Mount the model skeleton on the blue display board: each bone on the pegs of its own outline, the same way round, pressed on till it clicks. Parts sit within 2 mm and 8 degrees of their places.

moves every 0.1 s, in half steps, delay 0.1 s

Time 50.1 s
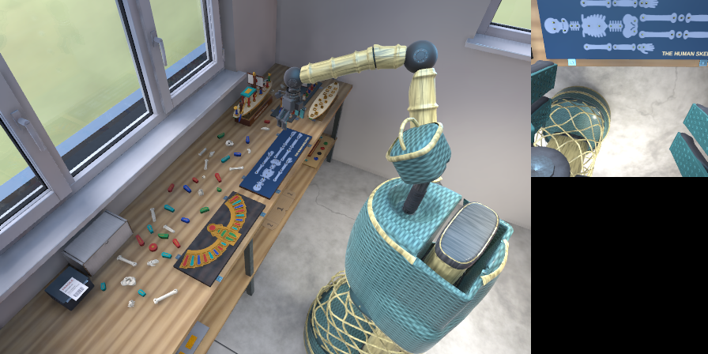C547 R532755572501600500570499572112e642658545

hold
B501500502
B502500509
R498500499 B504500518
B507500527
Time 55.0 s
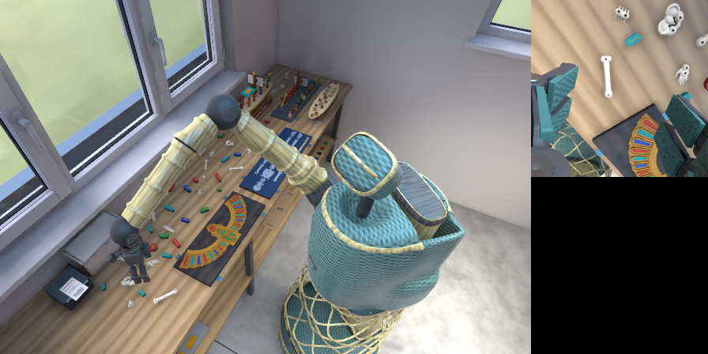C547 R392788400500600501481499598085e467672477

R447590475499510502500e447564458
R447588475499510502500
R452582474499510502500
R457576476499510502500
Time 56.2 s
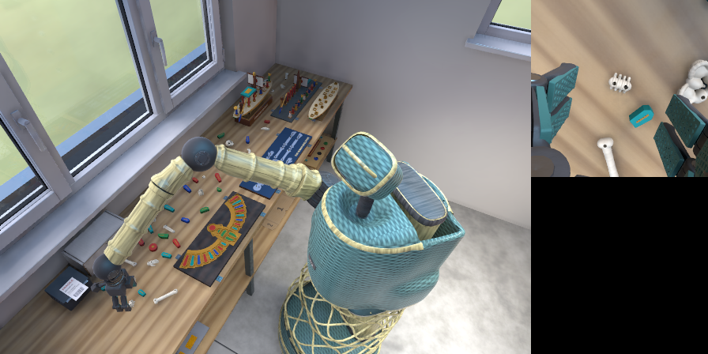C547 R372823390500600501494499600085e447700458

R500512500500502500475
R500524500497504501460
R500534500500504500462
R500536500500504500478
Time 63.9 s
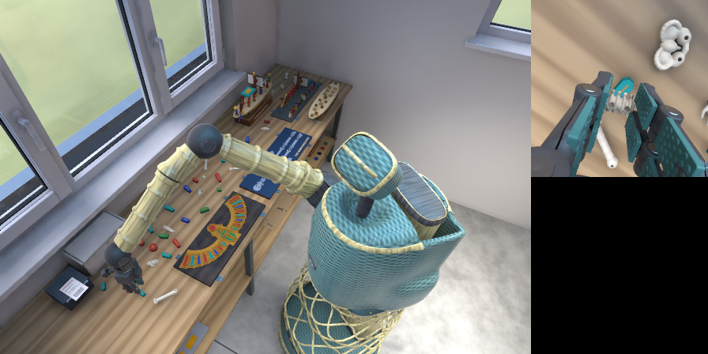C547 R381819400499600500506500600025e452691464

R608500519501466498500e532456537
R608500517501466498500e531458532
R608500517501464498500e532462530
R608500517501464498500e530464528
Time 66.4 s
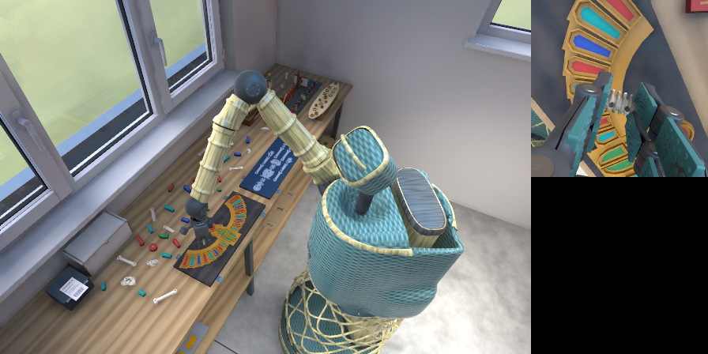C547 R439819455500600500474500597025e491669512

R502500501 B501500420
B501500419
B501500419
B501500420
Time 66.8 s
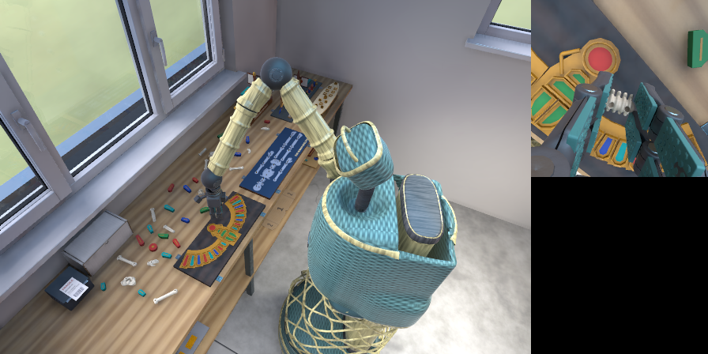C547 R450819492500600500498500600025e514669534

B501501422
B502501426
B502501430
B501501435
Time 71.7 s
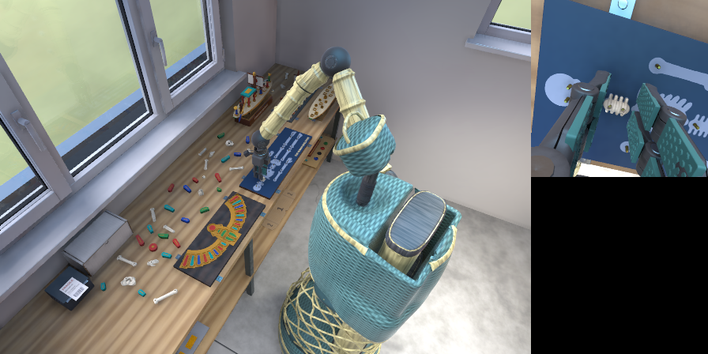C547 R497826556500600500548500588029e570672561

hold
hold
hold
R500506500
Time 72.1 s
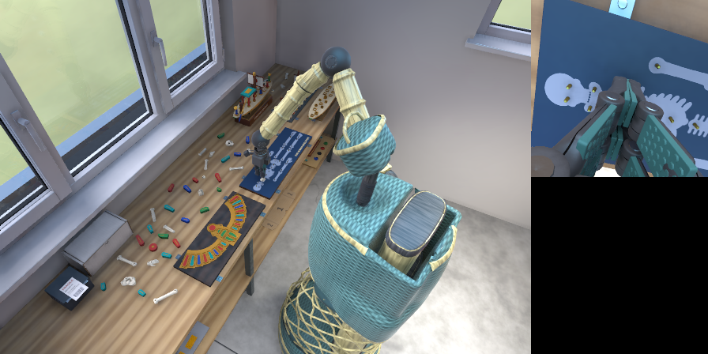C547 R497826556500600500548500588000e570672561

R500518500
R500528500e481516506
R501532498e477518505
R501532498e476516502
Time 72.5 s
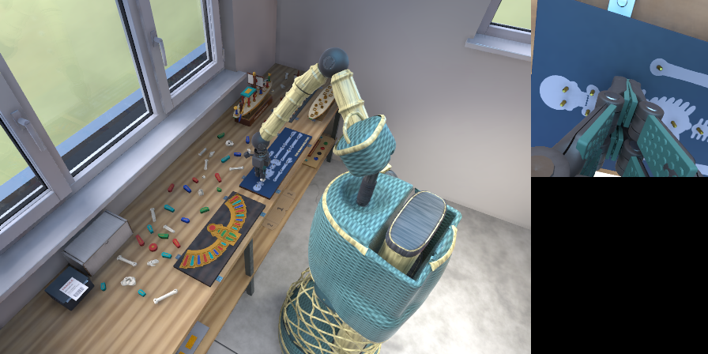C547 R497830556500600500548500588000e567674562

R500540500e472518501
R500544500500500500500e472520501
hold
hold
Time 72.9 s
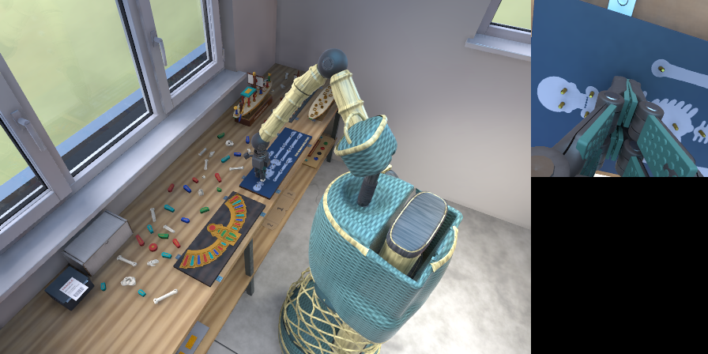C547 R497830556501600500548500588000e566675563

hold
R500514500
R498484499501498503500
R487458495501492503500
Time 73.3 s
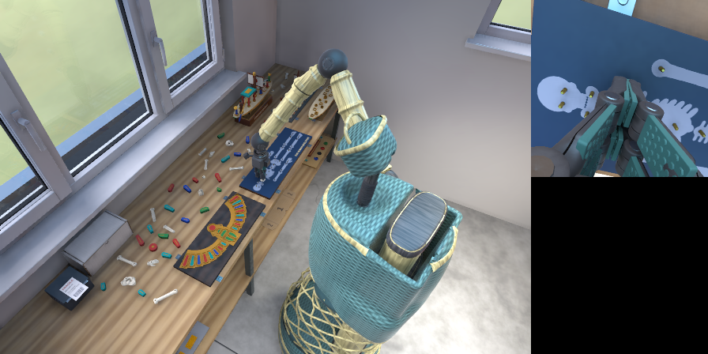C547 R497830556501600500548500588000e567675563

R469440487502484501540
R440452479500478500540e496504505
R414472474500472500540e469522508
R402488471500470500540
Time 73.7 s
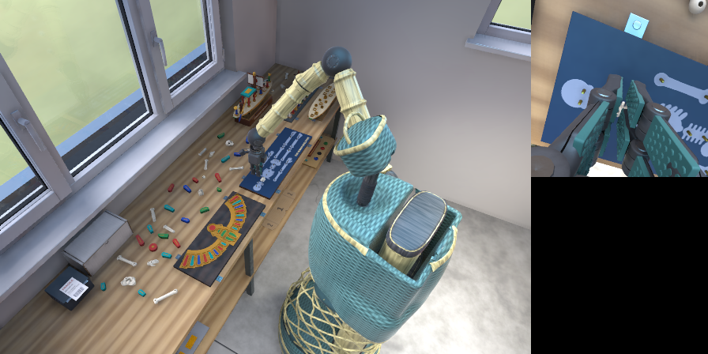C547 R490820554500600500538500593019e569673561

R399496468500470500519
R399500466499470502500
R399502468499470502500e437546499
R399500468499472502500e437548497
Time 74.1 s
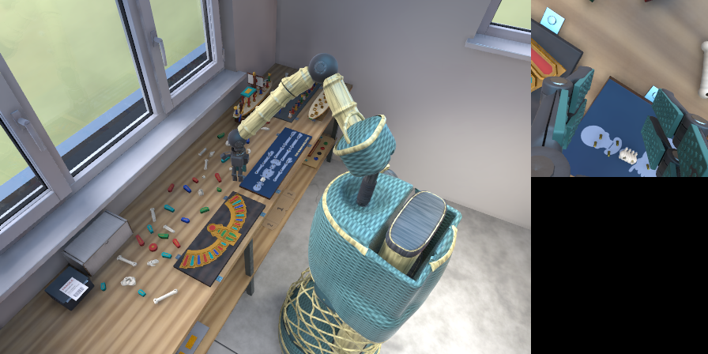C547 R468819548500600500516500599060e557681561

R401500469499472502500e436548490
R401500469500470500500e435548485
R401500469500470500500e436550484
R406500471501472503500e441548481
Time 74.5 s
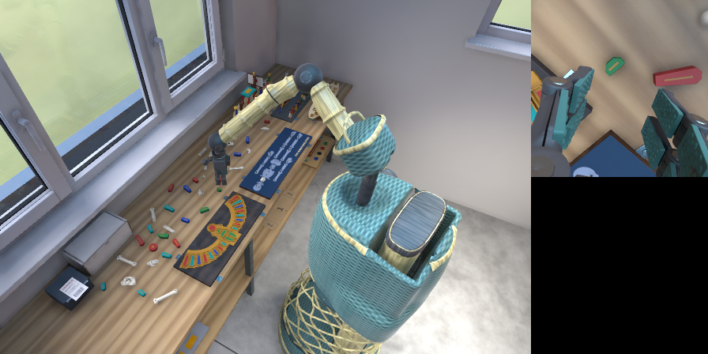C547 R446819541501600500494500600060e542691559

R416502472501476503500
R431508478499480502500
R447514483499484502500
R465516490501488503500
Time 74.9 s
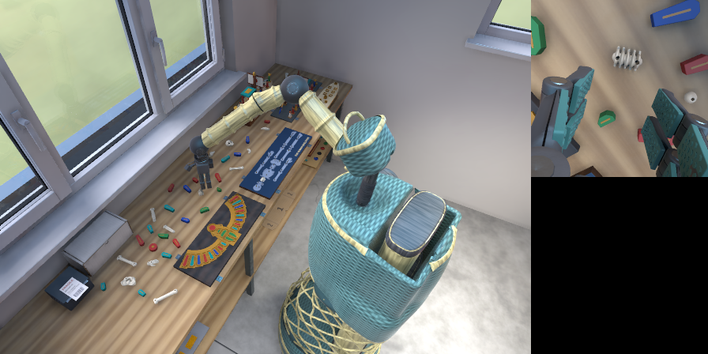C547 R428820535501600500475500597060e530702555

R479514495501494503500
R491508497
hold
R502500501500500500500
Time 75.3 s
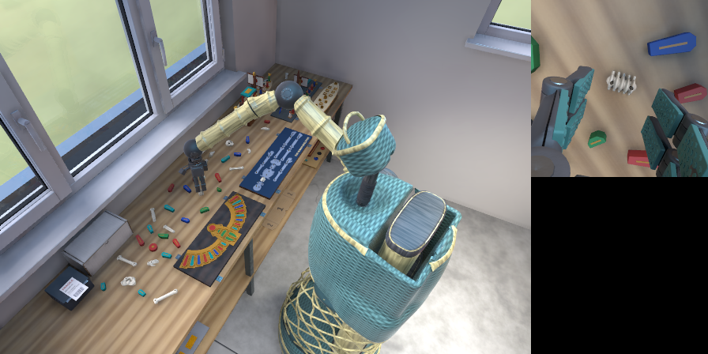C547 R422822534500600500470500595060e526706553

hold
R500502500
R499512502
R499522502500500500492
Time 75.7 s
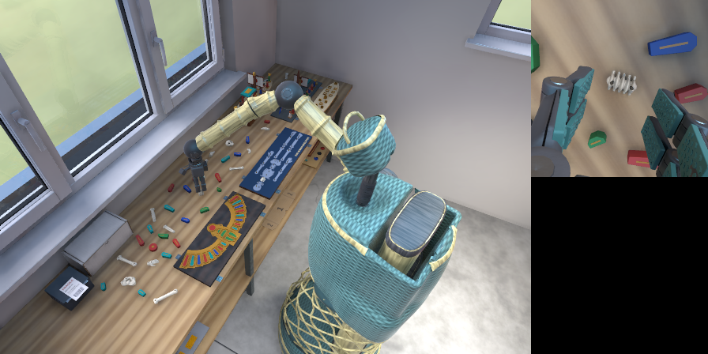C547 R422823534500600500470500595060e526706553

R499530502
R499536502500500500486
R499540502e489526507
R498540499e489526507
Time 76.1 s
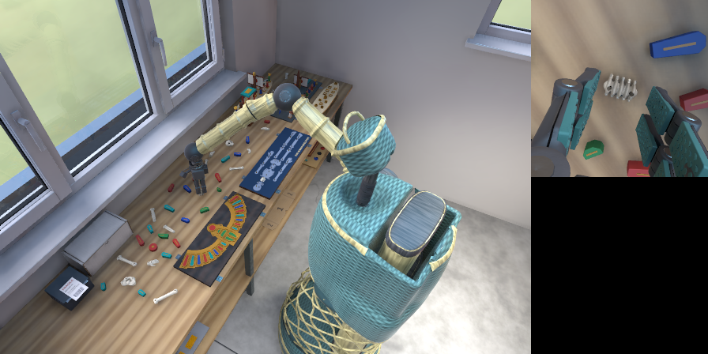C547 R422829534500600500470500595045e524709553

R500534500
R500524500
R500514500
R500510500
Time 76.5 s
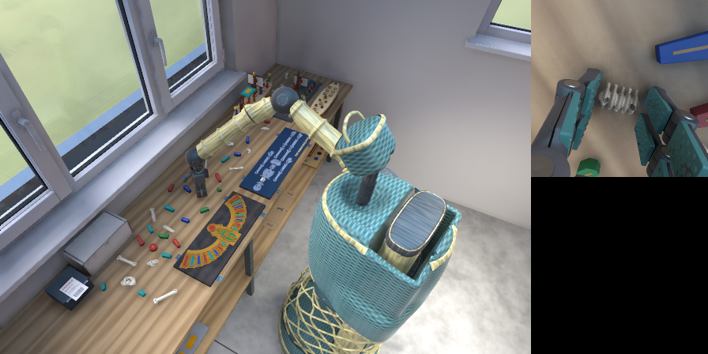C547 R422836534500600500470500595045e522713554

hold
R500508500500500500490
R500508500500500500490
R501508498499500502492
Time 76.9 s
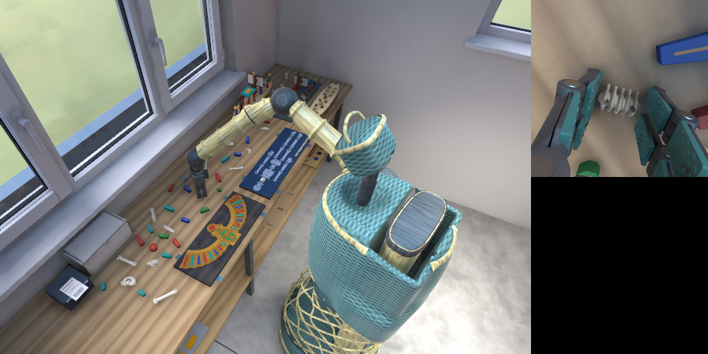C547 R422836534500600500470500595041e521714554

hold
R501506498500500500500
R501494498500500500495
R501480498
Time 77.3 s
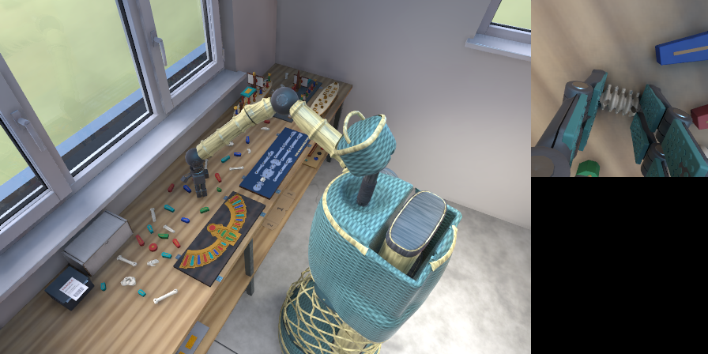C547 R422836534500600500470500595036e521714554

R500464500
R500456500
R500462500
R500472500e509490503
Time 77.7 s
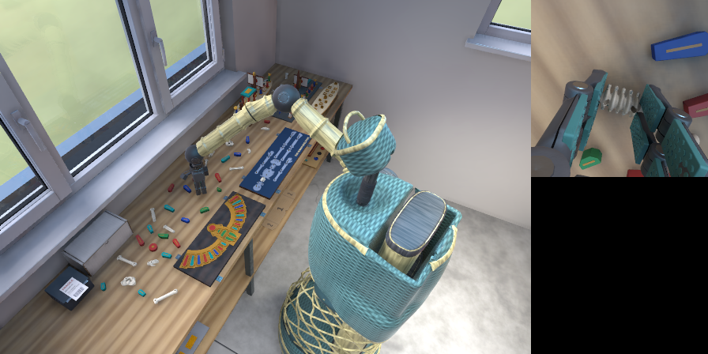C547 R422830534500600500470500595036e523710553

R500486500
hold
hold
R513486505500504500500
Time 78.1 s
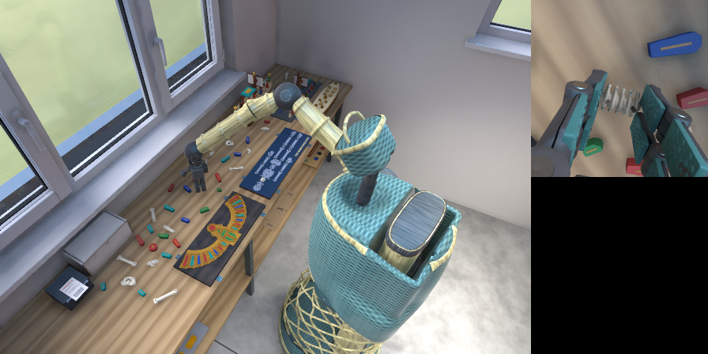C547 R422826534500600500470500595036e525708554

R531474515500510500500
R556464528500516500500
R576466536500520500500e564448529
R590476545500522500500e572450536
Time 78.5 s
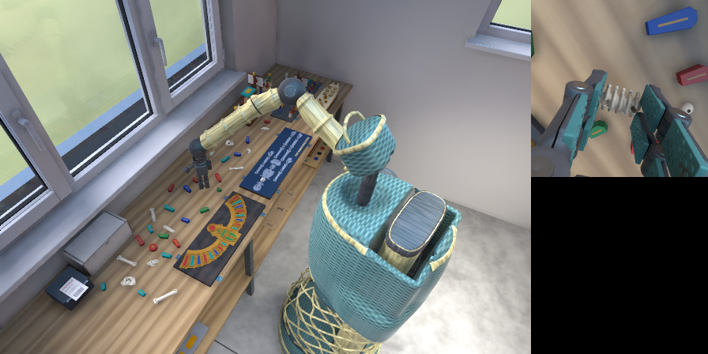C547 R429822538500600500477500597036e530702556

R597492549499524497500
R599498550499524497500
R600500548501524498500e573462528
R601500549501524498500
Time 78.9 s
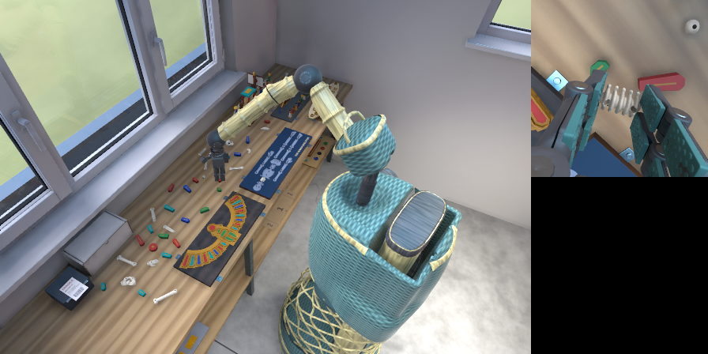C547 R449819548499600500494500600036e546691563

R601500551499524497500
R599500550498522499500
R600500548501522498500e575470520
R600500548501524498500e574474518
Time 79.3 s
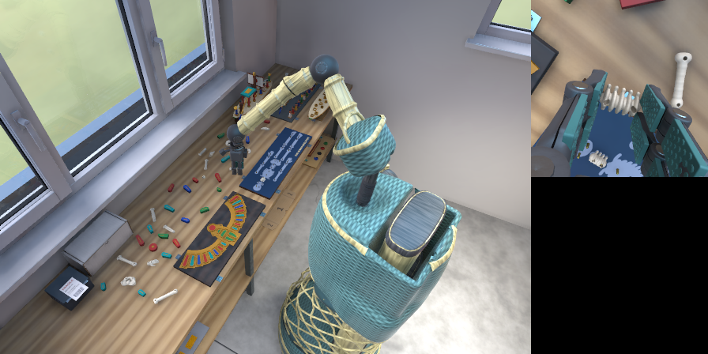C547 R471819558499600500512500599036e563683568

R597500549501524498500e575474516
R593498548501522498500
R586498543501520498500
R578500538501518498500
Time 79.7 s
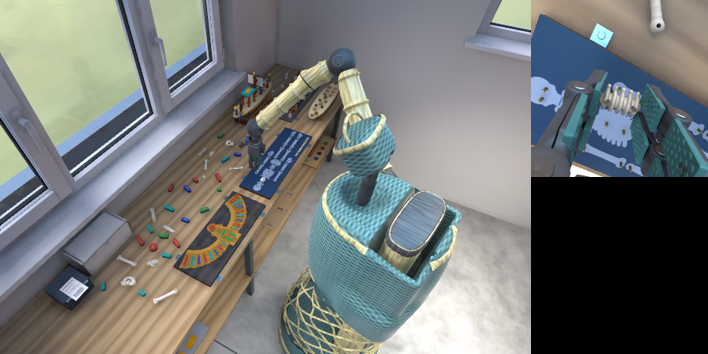C547 R493819569500600500529500596036e580678572

R568502535501518498500e554490509
R560504530500516500500e546494508
R548510526500512500500e532496505
R533518516501510498500e511500504
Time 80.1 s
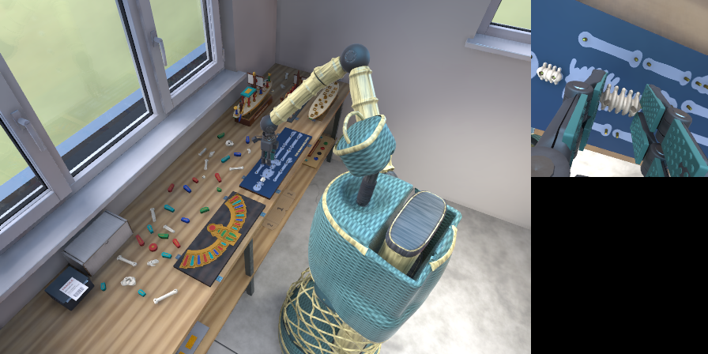C547 R508820576499600500541500591036e592675573

R518524509501510498500
R509522505
R504518501
hold
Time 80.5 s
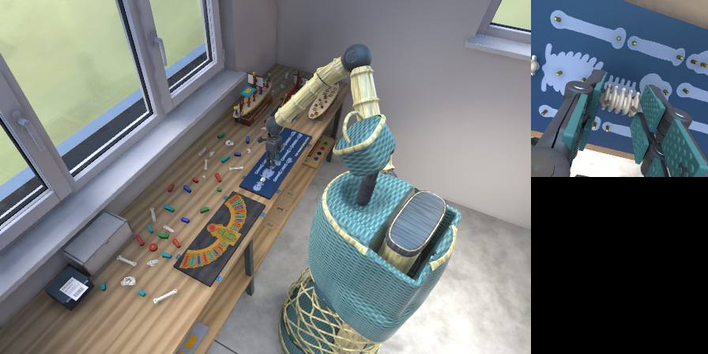C547 R513824579500600500547500588036e593676574

R500502500
hold
hold
R501508498
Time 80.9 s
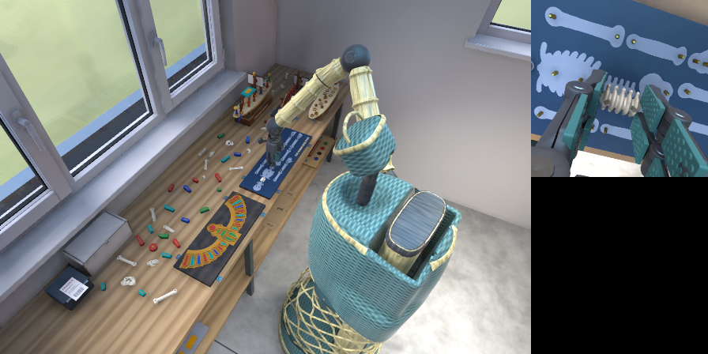C547 R514825579500600500547500588036e592676574

R501518498
R501520498500498500500
R501518498
R501514498
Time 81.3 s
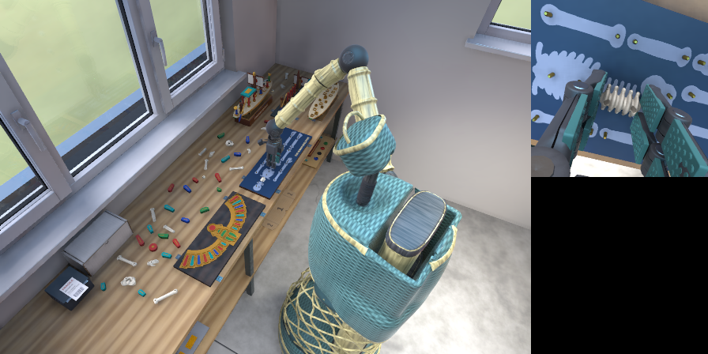C547 R514828579500600500546500589036e590677575

R498510499
R500508500
R500508500
R500506500
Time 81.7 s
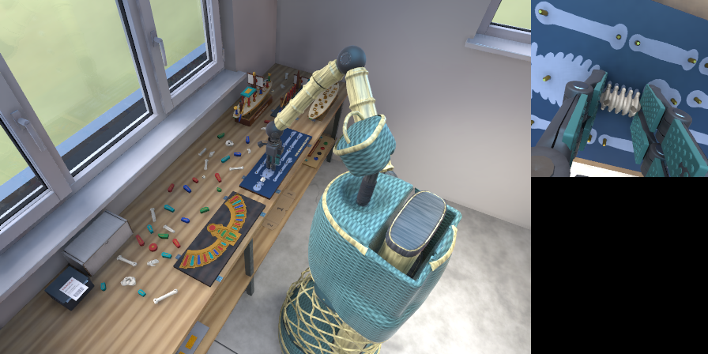C547 R514831579500600500546500589036e588678575

R500506500
hold
hold
hold
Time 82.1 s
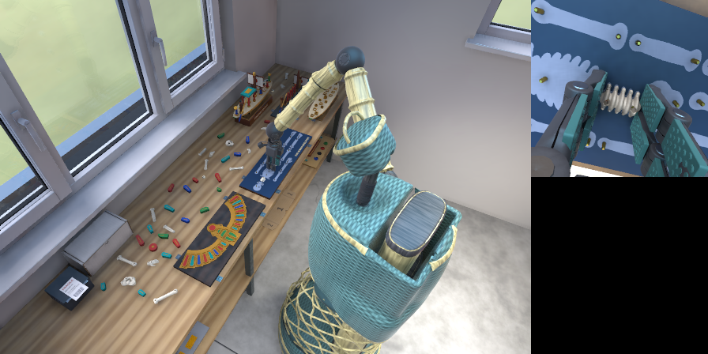C547 R514832579500600500546500589036e587679575

R500500500500500500510
R500500500500500500506
hold
hold
R501486498
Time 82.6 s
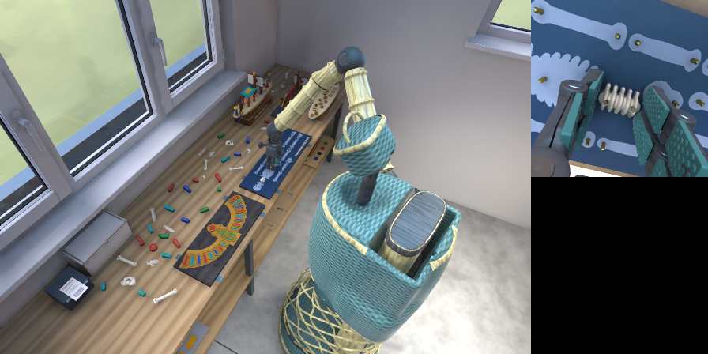C547 R514832579500600500546500589042e587679575

R501464498e525486494
R493460502e527488497
R480476510e508502503
R476494513e494508504
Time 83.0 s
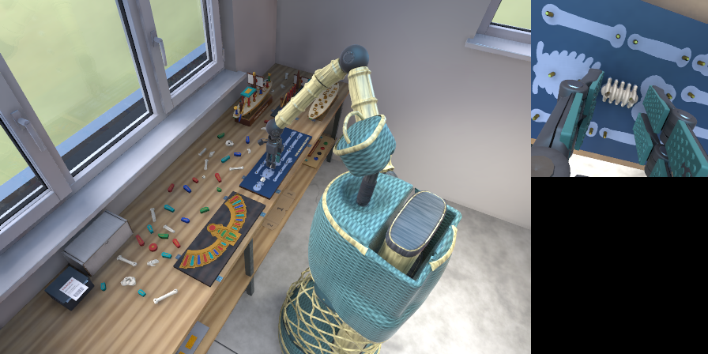C547 R513827579500600500546500589042e591677575

Re495504502
R498500499
hold
R498500499500500500460
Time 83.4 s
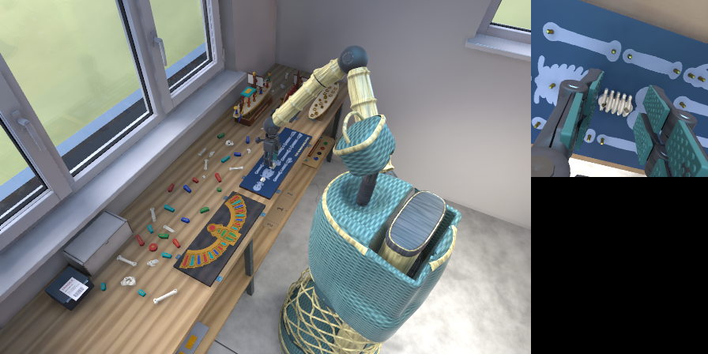C547 R510826581500600500546500589042e590678575

R500500500500500500460
R500498500500500500460
R500498500500500500471
hold
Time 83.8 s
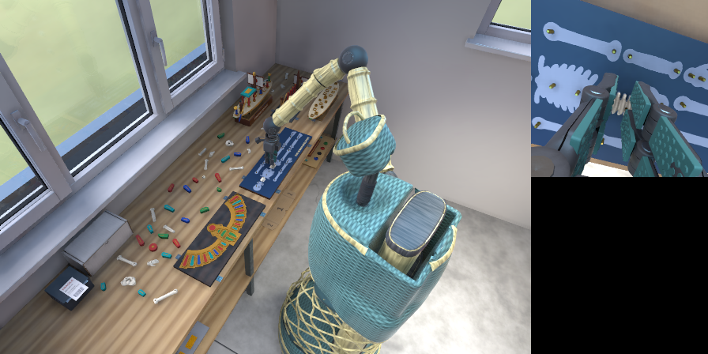C547 R510826581500600500546500589003e590678575

hold
R501506498
R501516498
R500528500
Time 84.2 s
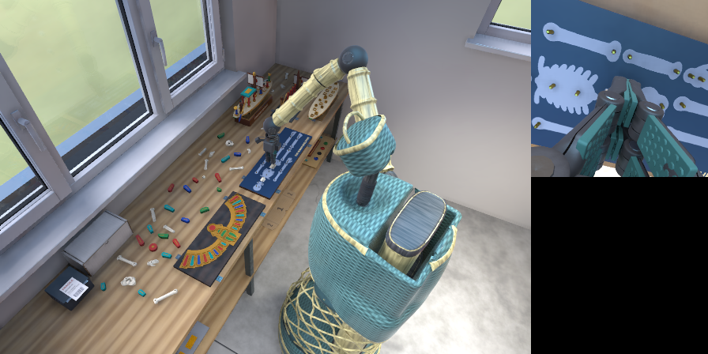C547 R510826581500600500546500589000e590678575

R498532499
R500532500e480514508
R500540500e478518509
R500544500e476518506
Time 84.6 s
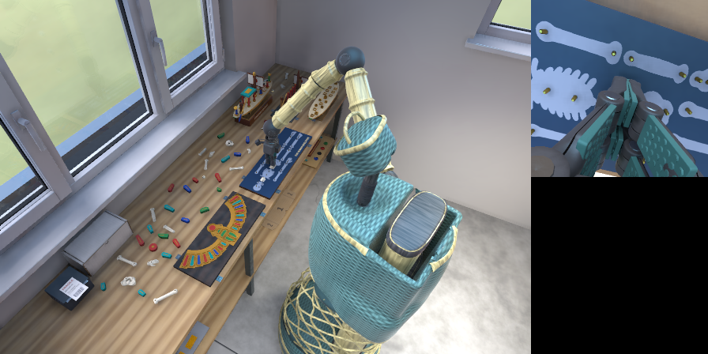C547 R510829581500600500546500589000e587680576

Re477518505
hold
hold
hold
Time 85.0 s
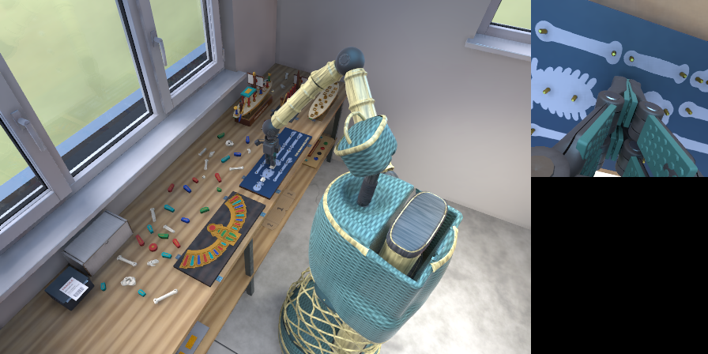C547 R510830581502600499546500589000e587681577

R502512501
R498482499e518484492
R484456497501504503500e515478486
R465440490502506501540e504478482
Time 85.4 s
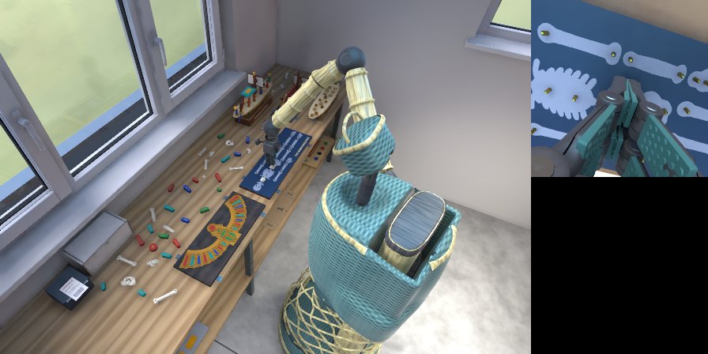C547 R510827581500600499547500589000e588679576

R433454485502508501540
R407476482500508500540
R395492480498508499540
R394498477500510500520e417522483
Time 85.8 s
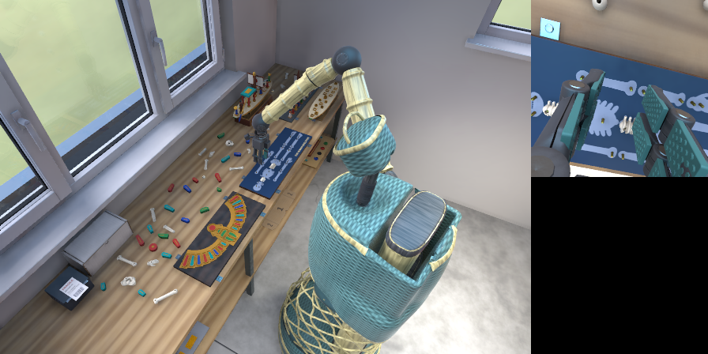C547 R494819578500600500552500586045e582677572

R395500478500510500500
R395500480500510500500
R395500480499510502500
R394500477501508503500e423530477
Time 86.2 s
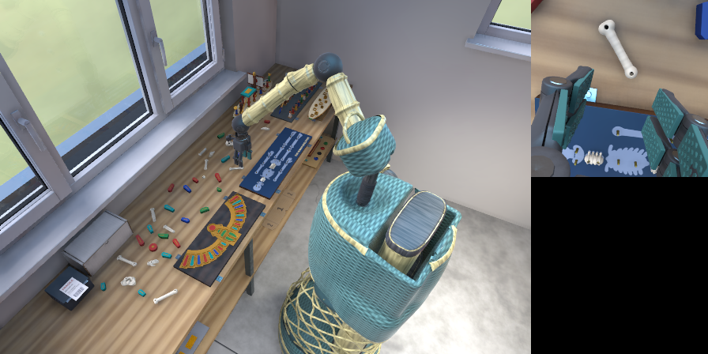C547 R471819573501600500558500581060e564682567

R395500480501508503500e425534478
R395500480499510502500e425538473
R395500480499510502500e425540471
R395500478502510501500e426544469
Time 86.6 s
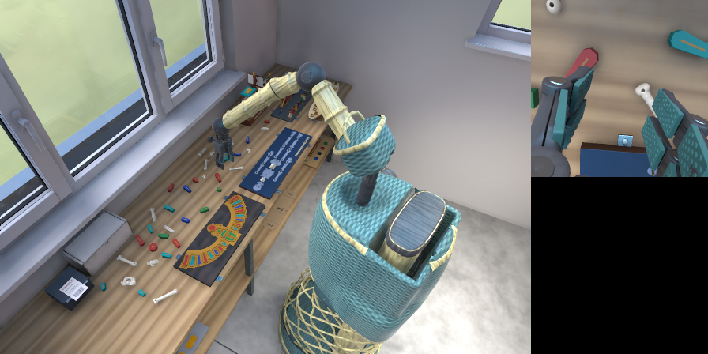C547 R448819569500600500564500577060e547690562

R403500480502508501500e432544470
R411504481499508502500
R426508487499506502500
R444514491501506503500
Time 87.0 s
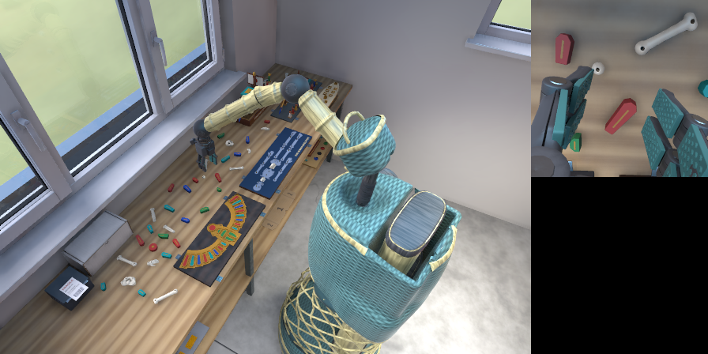C547 R427819565501600500568500573060e532700556

R462516493
R478514496
R490506499
hold
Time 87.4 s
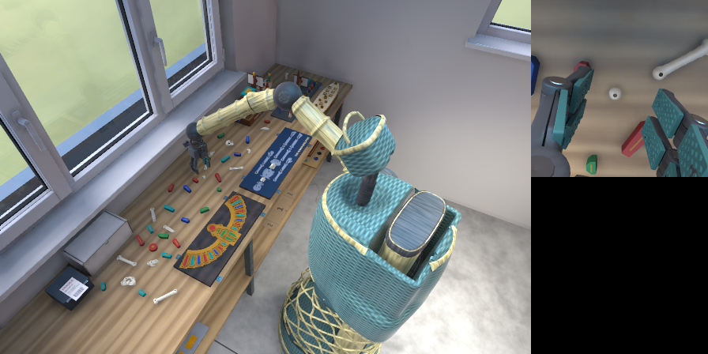C547 R420822564500600500570500571060e525706552

hold
hold
R500512500
R501526498500502500471
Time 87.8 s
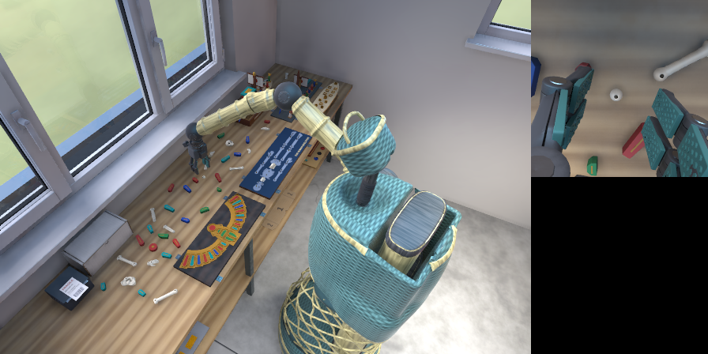C547 R419823563500600500570500572060e524706552

R501536498
R501538498500500500466
R500538500
R502536501
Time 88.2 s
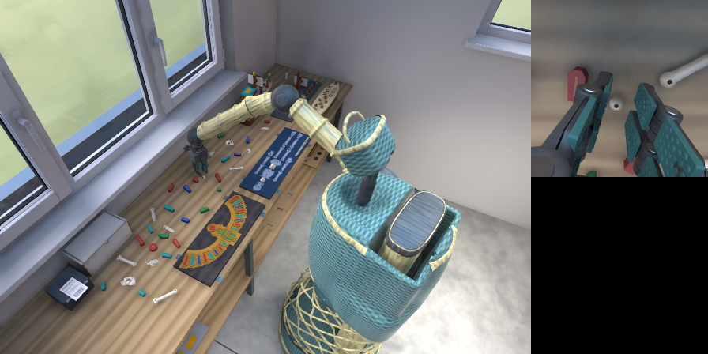C547 R419830563500600500570500571025e522709552

R501530498e495518507
R501522498
R500514500
R500510500
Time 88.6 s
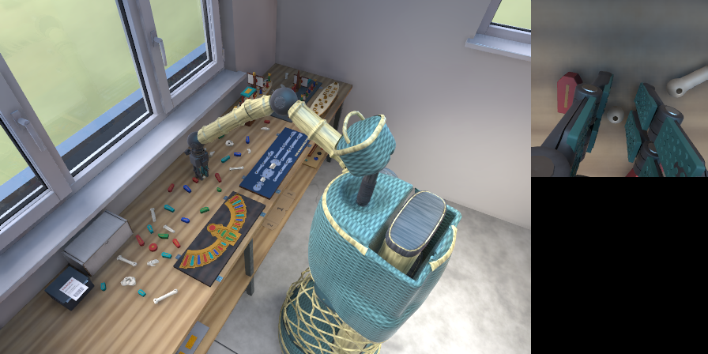C547 R420836563500600500570500571025e521713553

hold
hold
hold
R500506500500500500488
hold
